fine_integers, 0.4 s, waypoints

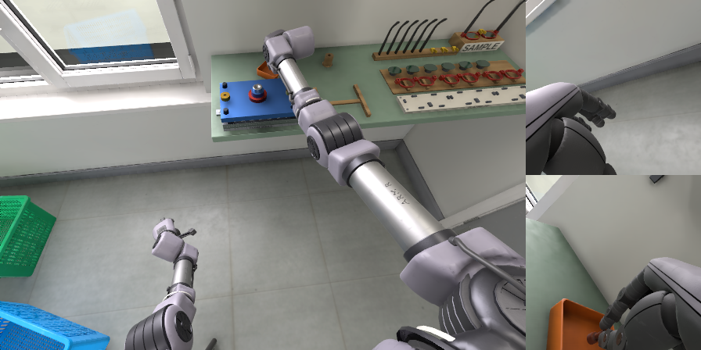R 783 -543 878, 29 -27 -92, 94 -11 33, 0, tips 15 38 125, 21 53 126, 5 45 63, -12 43 56, -28 40 51. L 616 79 478, 0 0 -100, -100 0 0, 96, tips 15 12 123, 26 -105 124, 5 -106 125, -16 -106 122, -40 -102 103. Base. Camera 212 -41 1384, 39 -31 -87, -62 -78 0
78323,-54322,87846,20871,17765,666,0,1517,3819,12462,2089,5265,12563,500,4475,6274,-1177,4290,5598,-2765,3973,5128,61624,7894,47826,-22213,22215,-9,9600,1511,1201,12309,2592,-10545,12443,500,-10622,12529,-1612,-10633,12168,-3973,-10205,10317,0,0,0

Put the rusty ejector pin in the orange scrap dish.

78479,-54446,86046,20870,17766,668,0,1884,4989,12103,1996,4066,12044,500,4484,6276,-1169,4299,5600,-2721,3890,5186,61581,7932,47816,-22217,22216,-11,9600,1500,1194,12310,2592,-10540,12445,500,-10616,12531,-1611,-10632,12169,-3972,-10201,10319,12,-1,1
